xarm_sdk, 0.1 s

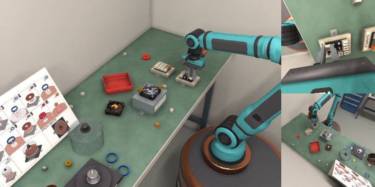R 349 -13 850, 0 0 -100, 99 16 0, 16. Base. Camera -305 1113 1817, 51 -57 -65, -75 -67 -1
arm.set_servo_cartesian([348.9, -13.5, 849.8, -179.9, 0.2, 99.2])
arm.set_gripper_position(124)
base.move(0.0, 0.0, 0.0)

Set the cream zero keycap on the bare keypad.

arm.set_servo_cartesian([348.6, -14.1, 845.1, -180.0, 0.0, 99.1])
arm.set_gripper_position(85)
base.move(0.2, -0.1, 0.0)
